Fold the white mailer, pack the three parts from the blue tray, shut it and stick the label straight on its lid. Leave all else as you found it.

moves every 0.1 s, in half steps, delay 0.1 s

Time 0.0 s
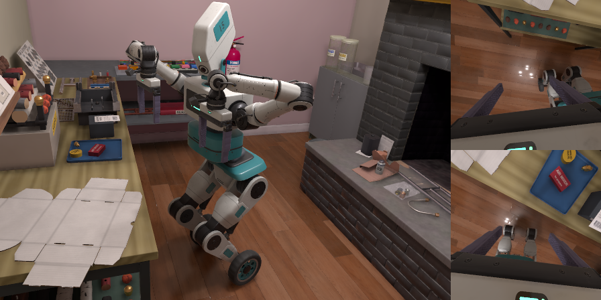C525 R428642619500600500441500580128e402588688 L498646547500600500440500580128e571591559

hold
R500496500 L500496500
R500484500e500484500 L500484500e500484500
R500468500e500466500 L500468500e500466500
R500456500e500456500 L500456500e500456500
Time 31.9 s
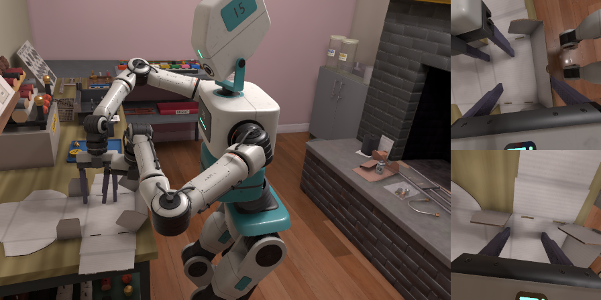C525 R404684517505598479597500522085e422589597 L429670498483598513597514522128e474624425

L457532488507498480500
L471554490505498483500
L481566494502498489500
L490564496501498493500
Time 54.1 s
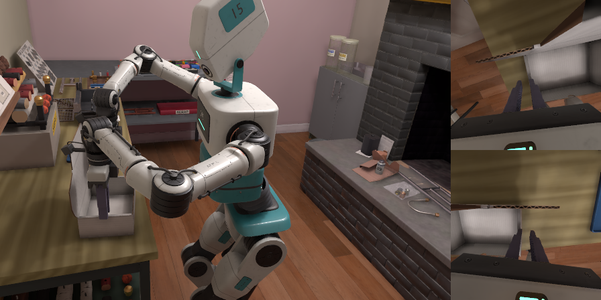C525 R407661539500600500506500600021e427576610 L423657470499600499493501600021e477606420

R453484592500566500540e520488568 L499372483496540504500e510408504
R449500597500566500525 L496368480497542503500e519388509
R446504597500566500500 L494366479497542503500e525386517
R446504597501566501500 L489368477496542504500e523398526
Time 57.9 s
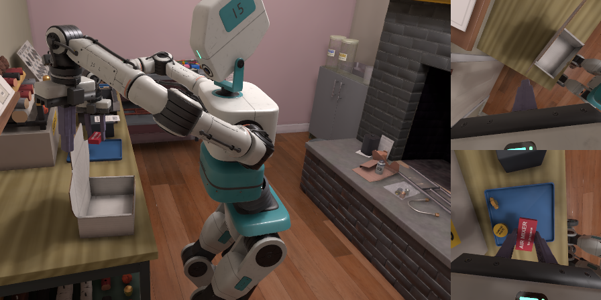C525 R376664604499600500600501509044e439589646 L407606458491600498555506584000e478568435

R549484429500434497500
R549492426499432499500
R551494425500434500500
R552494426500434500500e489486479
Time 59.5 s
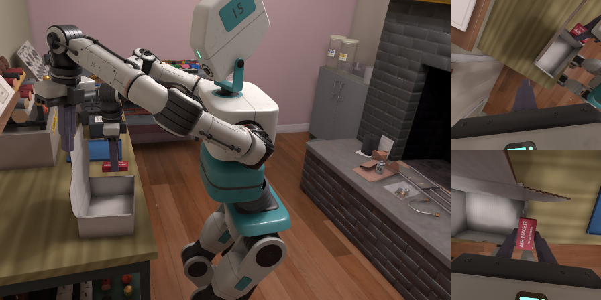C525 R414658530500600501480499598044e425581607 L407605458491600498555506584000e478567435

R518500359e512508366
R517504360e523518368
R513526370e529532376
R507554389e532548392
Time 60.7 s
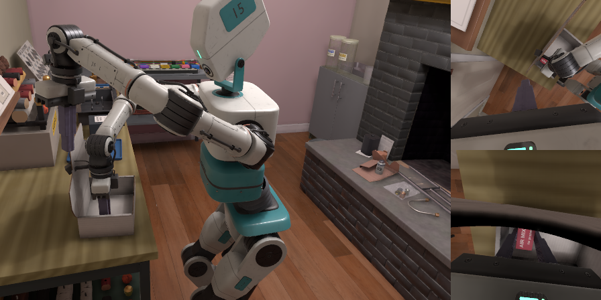C525 R417683487500600500481500598044e430599559 L407605458491600498555506584000e478567435

hold
hold
hold
hold
hold
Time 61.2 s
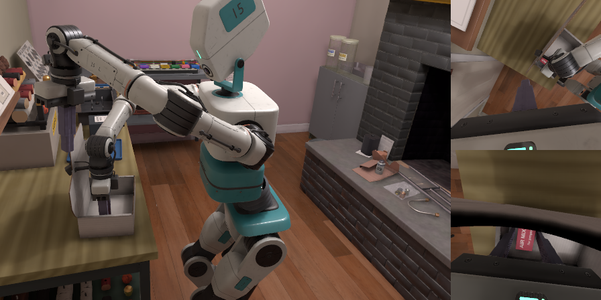C525 R417683487500600500481500598059e430599559 L407605458491600498555506584000e478567435

hold
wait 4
R501470501499502501500
R504436501
R506406505500504503500
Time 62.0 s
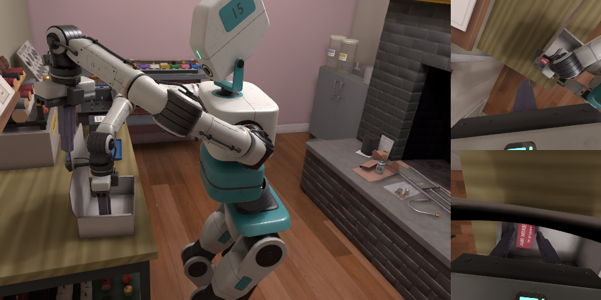C525 R418679487499600499482500598059e430597560 L407606458491600498555506584000e478567435

R505394518499504504500
R497418561499506504500
R488456610500506503500
R483482634500506503500e473460631
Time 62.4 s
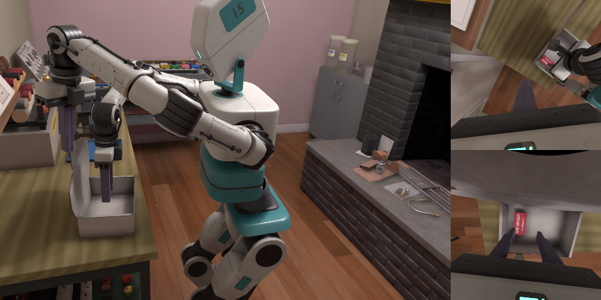C525 R417659500495600499486501599059e427582576 L407605458491600499555506584000e478567435

R480492640499506504500e484468636
R482494641502506504500e494480636
R477496640502506504511e504492634
R459500631500506503500e512502625
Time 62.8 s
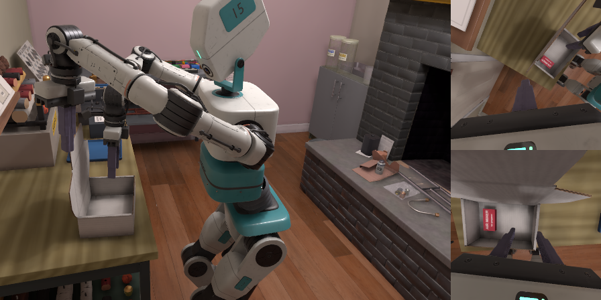C525 R414657527492600498489501599059e426577599 L407605458491600499555506584000e478567435

R437504623500506503500e517514611
R415506612502506504500e517522590
R401508600502504504500e516524570
R395508594502506504500e513522552
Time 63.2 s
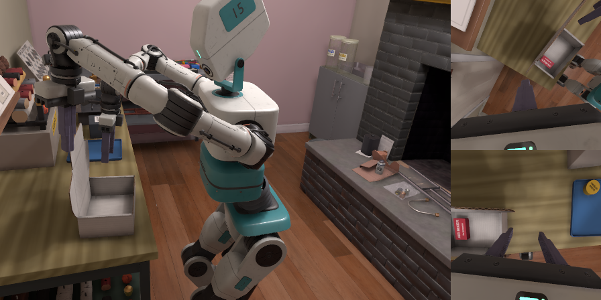C525 R397658556488599497494502600070e430581627 L407605458491600498555506584000e478567435

R394506593500506506500
R395506594500506506500
R395508594500506506500
R395508594500506506500
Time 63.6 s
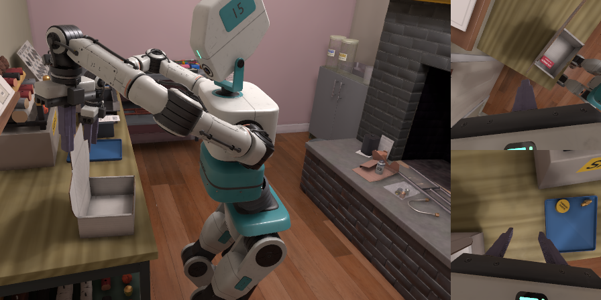C525 R377659574485599497498502600070e432585634 L407605458491600498555506584000e478567435

R399512593500506506500
R416528586500504506500e497518503
R437542575500502506500
R461544556
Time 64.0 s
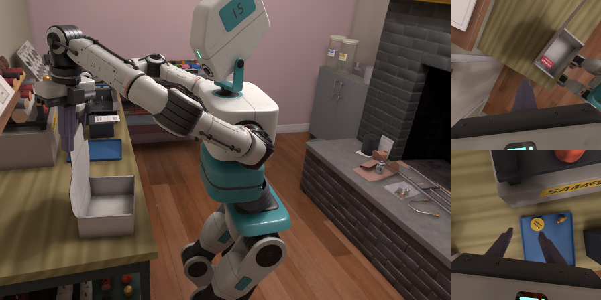C525 R356665596482598498501503600070e432592637 L407606458491600498555506584000e478567435

R480538538
R493522517
R499508504
hold
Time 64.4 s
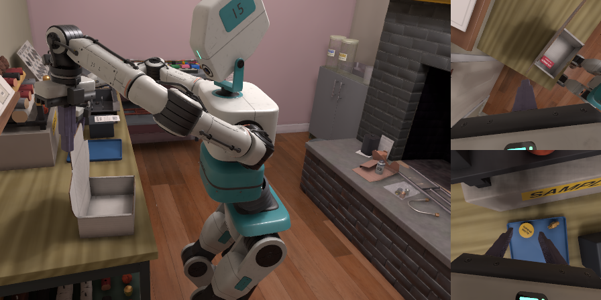C525 R353670601482598498501503600070e432595638 L407605458491600498555506584000e478567435

R500500500
R500504500500502500496
R499526501
R500550503
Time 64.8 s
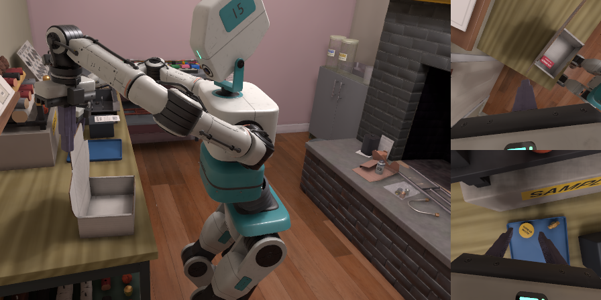C525 R353671601481598498502503600070e432595638 L407605458491600498555506584000e478567435

R500556503
R500548500
R501530499500500500496
R501512499
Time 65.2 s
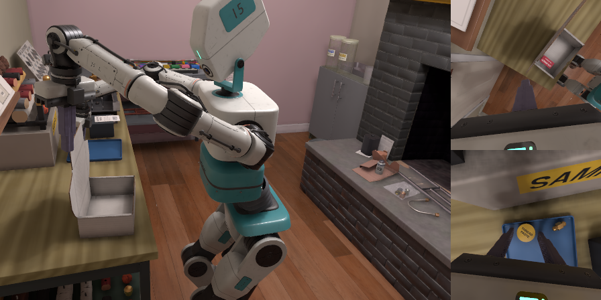C525 R353682602482598498502502600062e431599637 L407605458491600498555506584000e478567435

R500502500500498500496
hold
R500500500500500500496
hold
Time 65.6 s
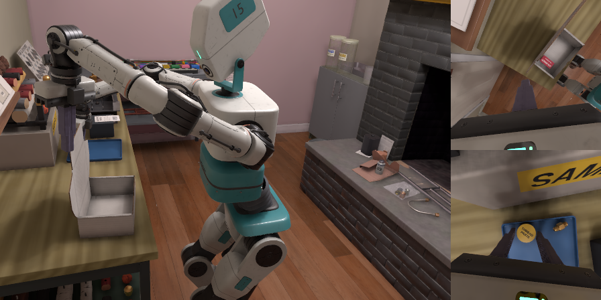C525 R354683602482598498501502600054e431600637 L407605458491600498555506584000e478567435

R500500500500500500496
hold
R500500500500500500496
hold
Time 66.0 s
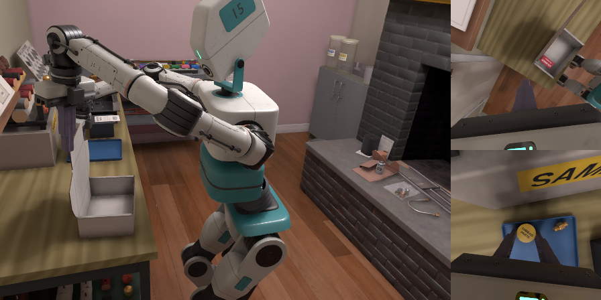C525 R354683602482598498501502600048e431600637 L407605458491600498555506584000e478567435

R500500500500500500496
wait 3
R500470500
R502438494
R517414481
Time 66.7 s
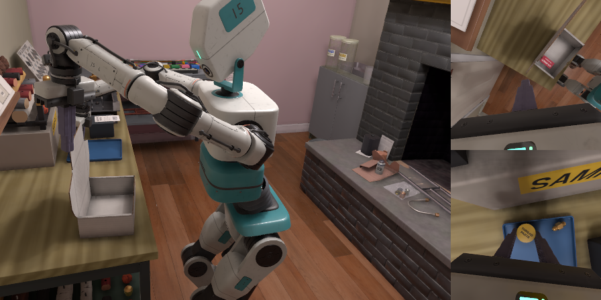C525 R353679602481598498502502600048e431599638 L407606458491600498555506584000e478567435

R536406465500498500500e516454512
R566430444500494500500e519456514
R594464423501490499500
R605484414501490499500
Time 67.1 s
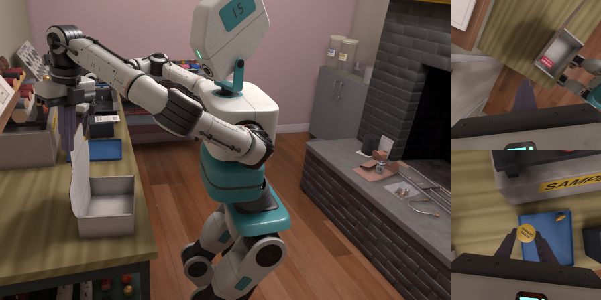C525 R364662592481598498498502600048e435590640 L407606458491600498555506584000e478567435

R607488413501488499500
R608492411501488499500
R608492408501488499500e490476472
R608492408500488497500e486470461
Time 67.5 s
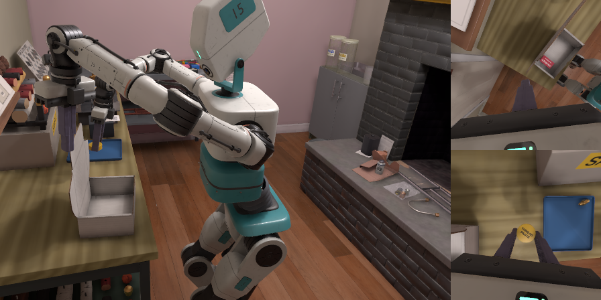C525 R390659570480598498489500599048e435585639 L407605458491600498555506584000e478567435

R605492406500488497500e481470449
R593494395499490499500e476470425
R576496383499492499500
R553498373
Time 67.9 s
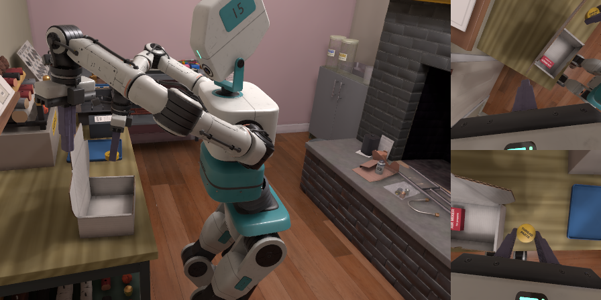C525 R408658550481598497482500598048e432579628 L407606458491600498555506584000e478567435

R533498366
R520500360e487494363
R514506363
R508530382
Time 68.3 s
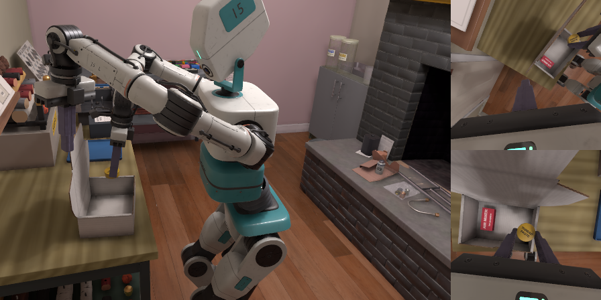C525 R415658517482598497481499598048e426577593 L407605458491600498555506584000e478567435

R503560409
R495584448
R490596481
R490580496
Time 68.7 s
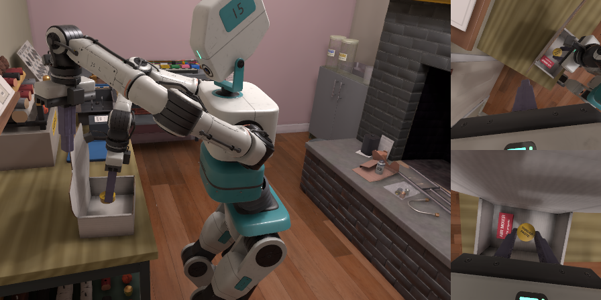C525 R415672504482598497481500598048e426584579 L407605458491600498555506584000e478567435

R493556502
R496530502
R499514499500500500514
hold
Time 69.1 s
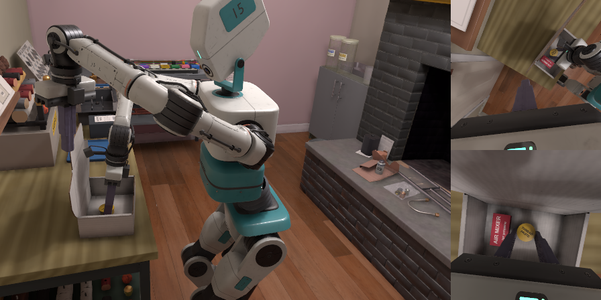C525 R414682504481598496481501598048e424591578 L408605458491600498555506584000e478567435

R500506500
hold
hold
hold
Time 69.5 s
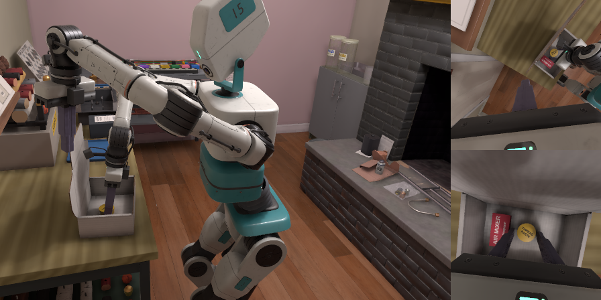C525 R414683504482598496481500598062e424591578 L407606458491600498555506584000e478567435

hold
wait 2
R501468501500506500500e506474502
R503434503499514499500
R506404508497520497500
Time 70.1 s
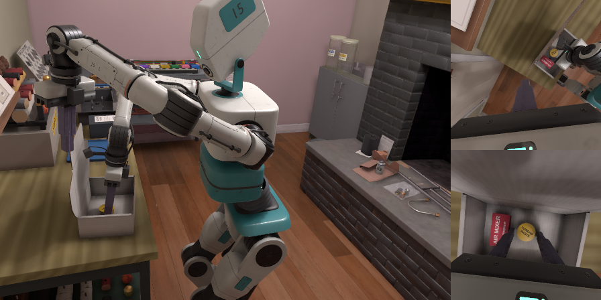C525 R414680504482598496483500598062e424589578 L407605458491600498555506584000e478567435

R506392524497526497500
R499420568496528499500
R492460615496530499500
R483482640497530497500e503480633
